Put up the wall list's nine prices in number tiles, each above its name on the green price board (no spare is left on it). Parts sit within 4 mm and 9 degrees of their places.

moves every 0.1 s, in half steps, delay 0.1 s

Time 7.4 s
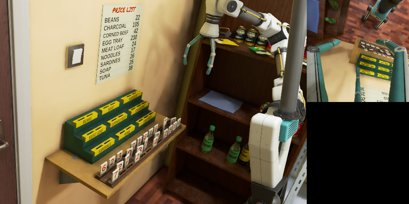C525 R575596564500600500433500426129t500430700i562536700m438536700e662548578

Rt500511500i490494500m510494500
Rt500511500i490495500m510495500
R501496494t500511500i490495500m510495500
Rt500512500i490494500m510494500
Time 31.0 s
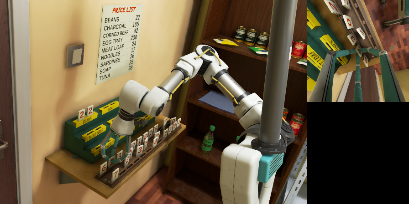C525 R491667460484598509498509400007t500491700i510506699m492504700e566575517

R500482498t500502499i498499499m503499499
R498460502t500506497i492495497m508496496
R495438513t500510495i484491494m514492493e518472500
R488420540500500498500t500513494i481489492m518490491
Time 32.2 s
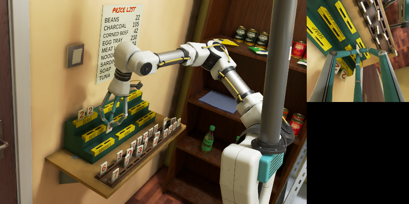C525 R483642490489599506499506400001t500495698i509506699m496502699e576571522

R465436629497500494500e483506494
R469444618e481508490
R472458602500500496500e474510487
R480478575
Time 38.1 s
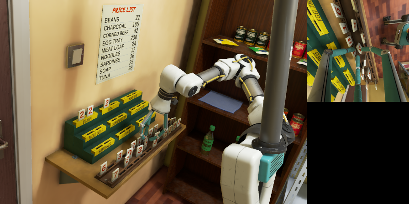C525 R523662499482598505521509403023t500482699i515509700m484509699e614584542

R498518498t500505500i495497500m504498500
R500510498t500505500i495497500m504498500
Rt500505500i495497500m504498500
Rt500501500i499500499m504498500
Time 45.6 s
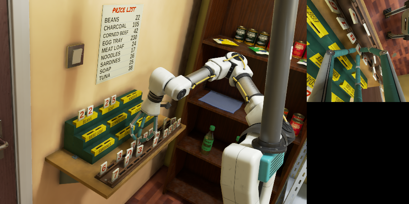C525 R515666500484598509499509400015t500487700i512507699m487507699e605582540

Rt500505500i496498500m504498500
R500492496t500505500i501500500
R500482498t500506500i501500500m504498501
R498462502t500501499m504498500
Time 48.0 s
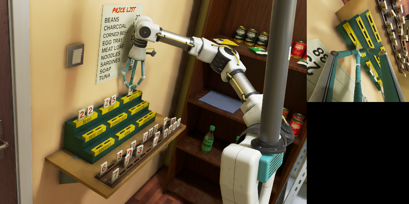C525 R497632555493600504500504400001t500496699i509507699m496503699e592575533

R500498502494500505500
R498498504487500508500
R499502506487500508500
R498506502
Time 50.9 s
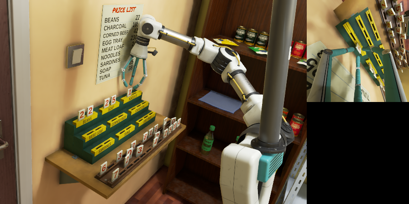C525 R500629555489599498500498400029t500480699i518511700m482511699e598576535

R623544486506500503500e641528538
R627560483508500503500e643536534
R627566481508500503500e642542526
R627568481508500503500e641550518
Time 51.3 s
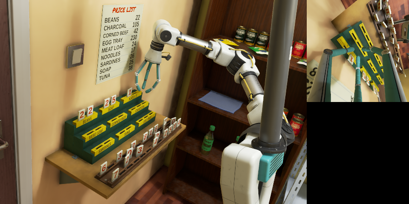C525 R515634555487599502500502400028t500480699i518511700m482511699e615578540

R627568481506500503500e638552510
R619576482506500503500e629554503
R609580483506500503500
R585584484
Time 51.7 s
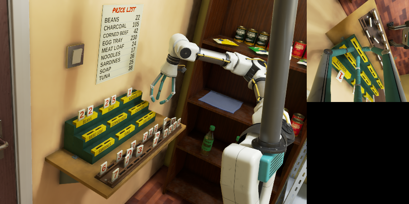C525 R536646553484599507499507400028t500480699i518511700m482511699e641588542

R559580489504500502500
R533566492
R515550494
R506530495
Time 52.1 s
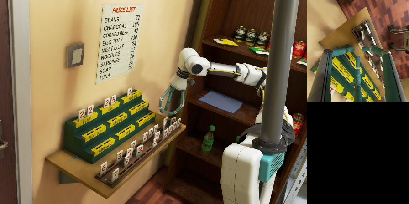C525 R545657552483598509499509400028t500480699i518511700m482511699e649593542

hold
hold
hold
hold
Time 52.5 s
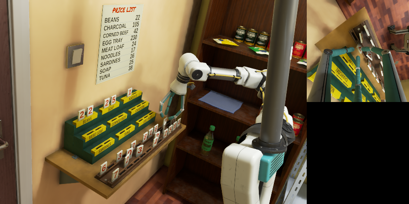C525 R546661552483598509499509400028t500480699i518511700m482511699e650595542

hold
hold
R500496498
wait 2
R500490496502510500500
R499486494502520500500
R499490494500526500500
R499498494500524500500
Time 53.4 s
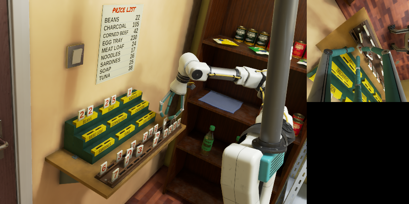C525 R546660552484598510496509401028t500480699i518511700m482511699e649595542

hold
hold
hold
hold
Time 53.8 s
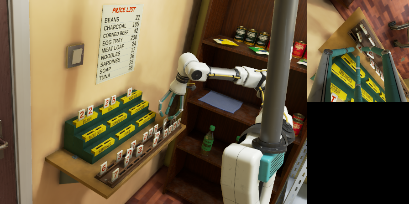C525 R546660551485598511486509401028t500480699i518511700m482511699e648595542

hold
R498514498500486500500t500505500i495497500m504497500
R496530500500472500500
R496536502500472500500t500505500i495497500m504498500
R498532500t500505500i495497500m504498500e504512502
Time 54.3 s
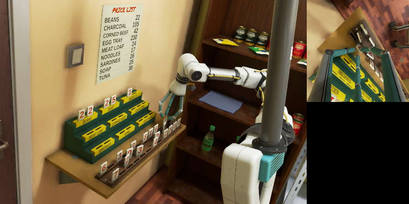C525 R545663551484598510493509401019t500485699i513508700m486508699e649596542

R498520498t500505500i495497500m504498500e504502500
Rt500505500i495497500m504498500
R500504498t500505500i499499500m504498500
Rt500505500m504497500
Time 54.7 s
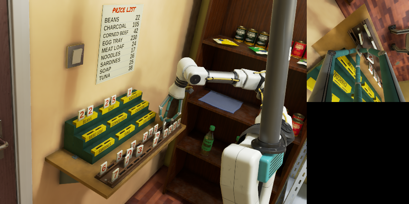C525 R545666552484598509498509400009t500490700i509506700m490506699e649596542

R500496498t500506500m504497500
R500484498t500506500m505497500
R496462498t500505499m505497500
R488440501t500505498i495497498m504498498
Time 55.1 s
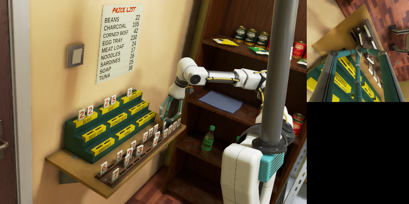C525 R545666552484598509498509400005t500493701i510507700m493504700e649596542

R465418508500500498500t500509496i489492495m510495495
R442406517498500496500t500514494i483489492m516491492
R414406526497500492500t500515494i481488492m517490492
R395408530497500492500i482488492e373444503
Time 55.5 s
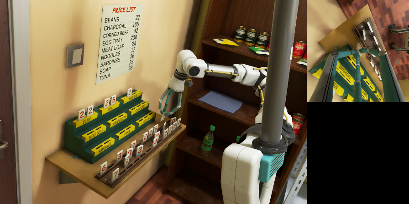C525 R541656553484598509498509400001t500496700i509507700m495503699e644592543

R383412534497500492500t500514494e361440496
R379412534497500492500
R379414536497500494500
R381420536497500494500
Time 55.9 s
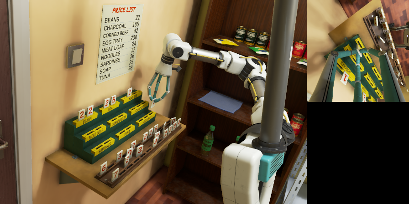C525 R523642559489599506499506400001t500496699i509507699m495503699e618581541

R391430533497500494500
R404444527498500496500
R432468518e406488471
R459490511500500498500
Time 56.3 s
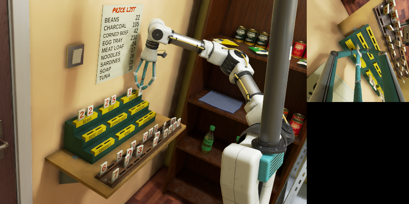C525 R507632564492600504499504400001t500496699i509507699m495503699e598577536

R480502504
hold
R498500498502500502500
hold
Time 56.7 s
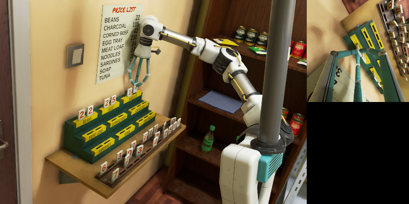C525 R503632565493600504499504400001t500496699i509507699m495503699e595577535

hold
hold
R502496500496494502500
R502496504493488505500
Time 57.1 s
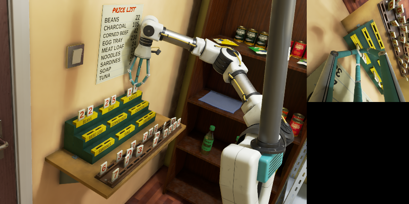C525 R503632565492600504499504400001t500496699i509507699m495503699e595577535

R502500504
R502506502496492502500
R500510498498496500500
R500514496i484487493
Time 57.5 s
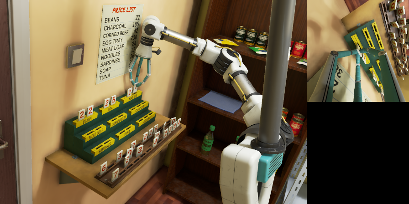C525 R503632566490600501504501400001t500496699i509507699m495503699e596578536

R498516498
R496516498
R498510498
hold
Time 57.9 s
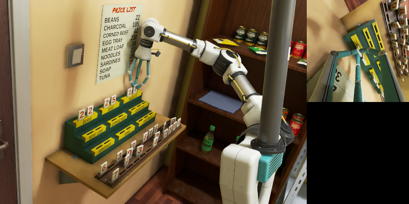C525 R503635566491600500505501400001t500496699i509507700m495503699e596579536

hold
hold
hold
hold
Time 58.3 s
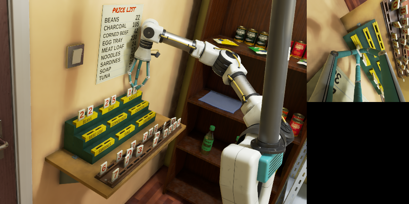C525 R502636566491600500505501400001t500496699i509507700m495503699e596580536

R500500498t500507497i491494496m508495496
Rt500499500i500500501m500500501
R500502498i501500500m499501500
Rt500499500i501501500m499501500
Rt500499499i501501499m499501499
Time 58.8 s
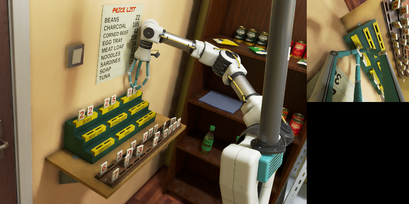C525 R502636566491600500505501400004t500494700i510508700m494503700e595580536

R500494496t500498500i502501500m498502500
R500484496t500490500i508503500m493504500
R502470496t500487500i509504499m490506500
R513448492t500490500i506502499
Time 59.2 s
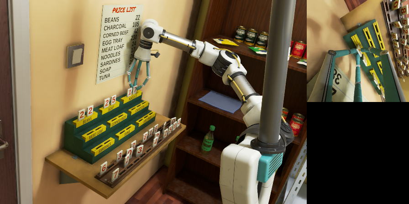C525 R502635566491600500505501400017t500487699i516510700m489507699e595580536

R529436491i501500500e515472494
R565456484500500498500i498499500m498501500
R598492479500502496500t500499500
R624532476499504494500i499499500
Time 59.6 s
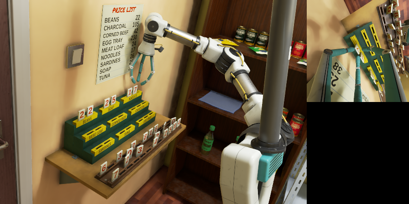C525 R507628565491600500505501400028t500480699i518511699m482510699e598576536

R632558475499504494500e633532533
R636566472499504494500e634540529
R635570470499504492500e629542519
R635572470497504492500e626548514
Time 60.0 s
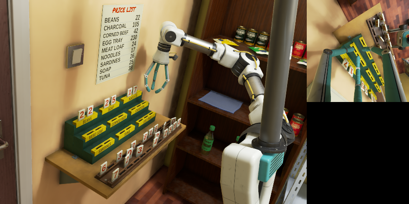C525 R530637562494600501503501400028t500479699i518510699m482510699e623581542

R635574470497504492500e623546506
R633572470497502492500
R630574471499502492500
R612576475499502494500
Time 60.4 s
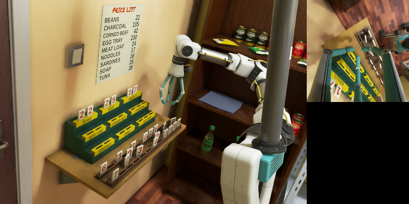C525 R550649558498600500501500400028t500479699i518510699m482510699e642588542

R588574480499504494500
R559564485
R533550488
R515532492
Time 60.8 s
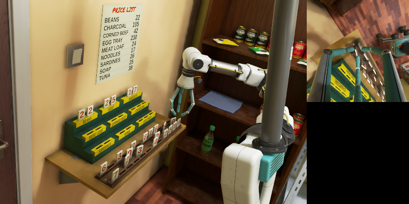C525 R561659556500600500499500400028t500479699i518510699m482510699e652594541

R506514495
hold
hold
hold
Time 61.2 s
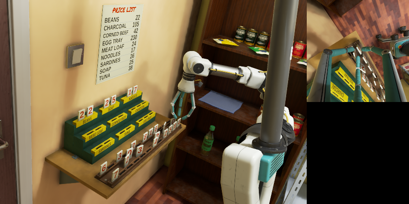C525 R563662556500600500499500400028t500479699i518510699m482510699e653596541

R498512496500498500500t500502500i498499500m502499500
R495524494t500504500i496498500m504498500
R495530494t500504500i496498500m504498500
R498526496t500504500i496498500m504498500
R500516496t500504500i496498500m504498500
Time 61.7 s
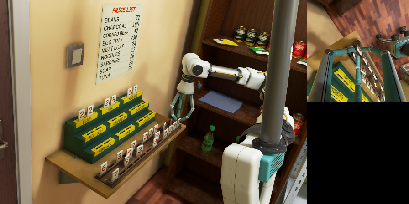C525 R562665555500600500500500400021t500483699i514508699m486509699e653597541

R502510496t500504500i496498500m504497500
Rt500504500i496498500m504497500e500500500
Rt500504500i496498500m504497500
R500492498t500504500i496498500m504498500
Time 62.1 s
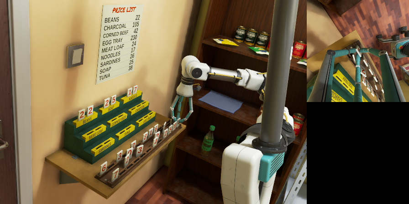C525 R562667555500600500500500400010t500488699i510506699m490506699e653598541

R500482498t500505500i501500500m505498500
R500460498t500499500m505497500
R498436496m506497500
R487412491t500504499i493496498m505497498e482468500
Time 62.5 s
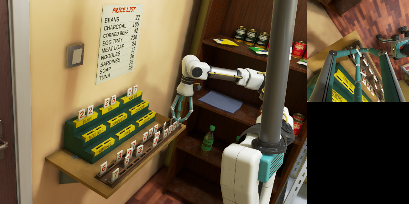C525 R562666555500600500500500400006t500492700i511506700m494504700e653597541

R474398483t500511496i486493495m510494494e470458499
R444402466t500515495i480490492m516491491e440448505
R416420449500500498500e414448508
R392444438e394450508
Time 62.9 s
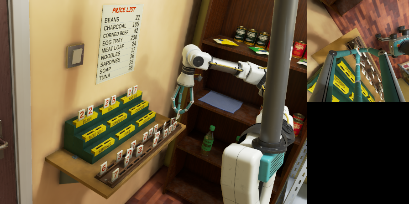C525 R559652554500600500500500400001t500494698i509505700m496502699e649591541

R377462432e382454506
R373474426498500498500t500512495e377458500
R371480426e373462495
R370484424e372466489
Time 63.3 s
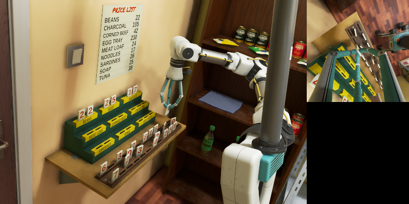C525 R542645544501600500500500400001t500494698i509505700m496502699e632583542

R370484424
R370482424
R370482424500500500500
R371482426e369482463
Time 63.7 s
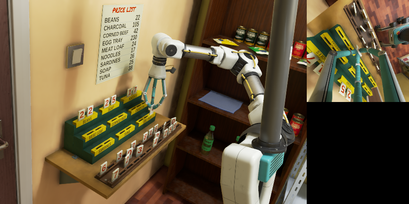C525 R523643533502600499500499400001t500495698i509505700m496502699e613578539

R371484426500500498500e366482453
R371484426e367486445
R375484426e375492442
R388490432498502500500e387498443
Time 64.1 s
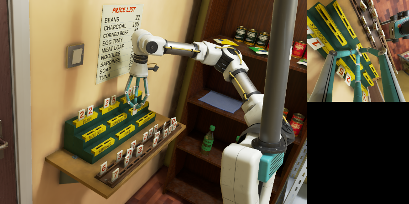C525 R503641522503600498500498400001t500495698i509505700m496502699e592574533

R405496443
R433506459
R461514474
R482514488
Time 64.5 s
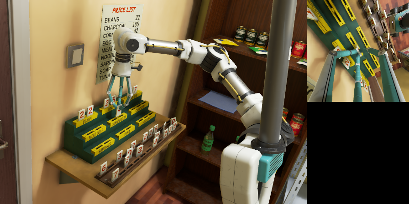C525 R487640513504600498499498400001t500495698i509505700m496502699e576574524

hold
R498502496
hold
hold
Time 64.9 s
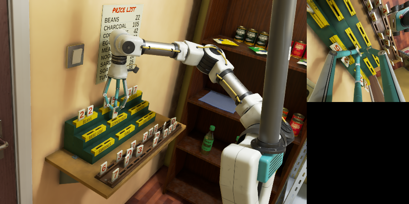C525 R485642512504600497499497400001t500495698i509505700m496502699e574575523

R500502498498500500500
R498508500496502498500
R498514500
R498518500498502498500
R500520496
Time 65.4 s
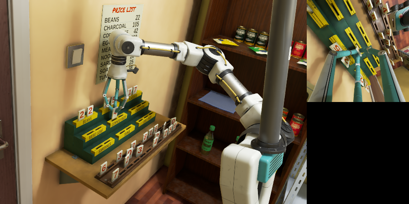C525 R485643512504600496498496400001t500495698i509505700m496502699e574577524

R502518496
hold
hold
hold
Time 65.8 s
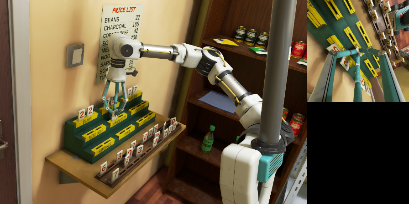C525 R485646512504600495498496400001t500495698i509505700m496502699e574578524

hold
hold
R500498498
Rt500509497i484491493m513493494
R500500498t500499499i494497496m503499497
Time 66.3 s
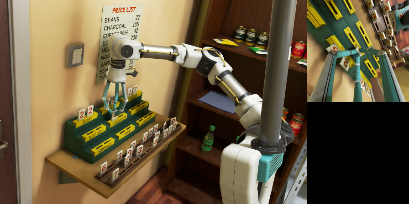C525 R485646512504600496498496400001t500495698i509505700m496502699e574578524

Rt500489501i504503499m491506500
R500502496t500486501i508505500m487508501
Rt500486502i509506501m486509502
R502498496t500494501i505503501m493504501
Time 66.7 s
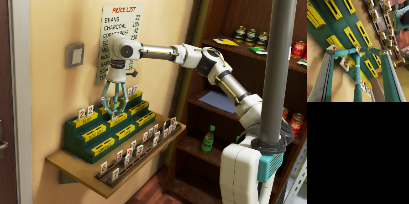C525 R485647512504600496498496400017t500484699i513508699m488507699e574578524

R502490498t500499500m499501500
R502480498t500501500
R502460498
R503436494e496472484
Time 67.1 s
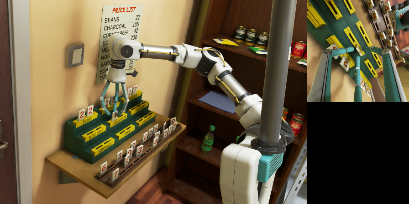C525 R485646512504600496498496400029t500479700i518511700m482511700e574578524

R518436480
R544458459502498502500
R567502438
R580546426504496504500e565502541
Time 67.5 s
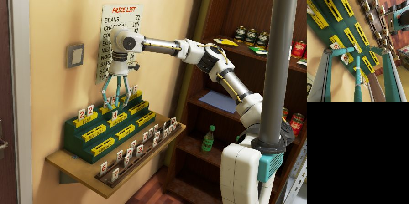C525 R488638509504600496498496400029t500479700i518511700m482511700e578573525

R586576424504496504500e563512541
R586590422504496504500e559518539
R580592426502496504500e548520533
R571586433
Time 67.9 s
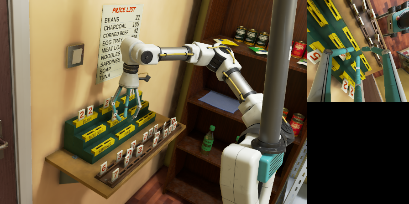C525 R499647500502600499500499400029t500479700i518511700m482511700e585574529

R554572447500496502500
R536556464
R520538478
R511520489500500500500
